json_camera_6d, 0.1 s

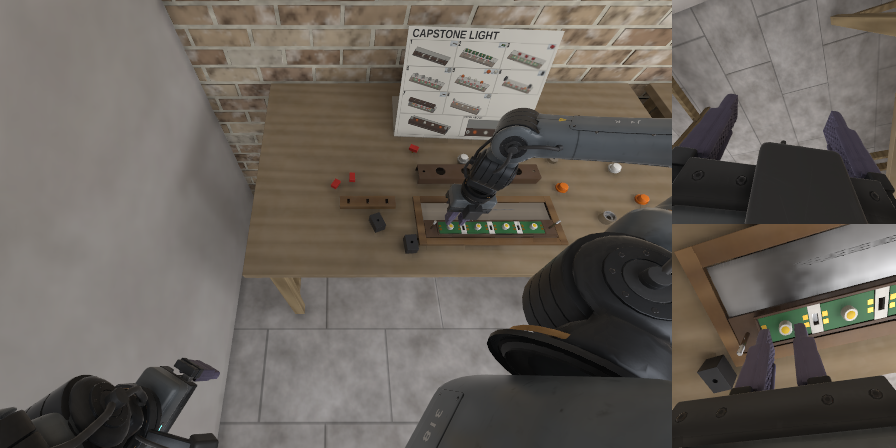R 312 -14 758, 1 45 89, 100 6 -3, 23. L -216 264 416, 0 45 89, 45 -80 40, 94. Base. Head -52 63. Camera 1567, 0 -45 -89
{"right": {"position": [0.312, -0.014, 0.758], "rotation": [0.066, -0.890, 0.451, 0.998, 0.056, -0.034], "gripper": 0.023}, "left": {"position": [-0.216, 0.264, 0.416], "rotation": [-0.892, -0.401, 0.207, 0.451, -0.796, 0.403], "gripper": 0.094}, "base": [0.000, 0.000, 0.000], "head": [-0.906, 1.100]}

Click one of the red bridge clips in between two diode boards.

{"right": {"position": [0.307, -0.040, 0.747], "rotation": [0.297, -0.852, 0.431, 0.955, 0.262, -0.139], "gripper": 0.023}, "left": {"position": [-0.216, 0.264, 0.416], "rotation": [-0.893, -0.401, 0.207, 0.451, -0.796, 0.403], "gripper": 0.094}, "base": [0.000, 0.000, 0.000], "head": [-0.904, 1.100]}
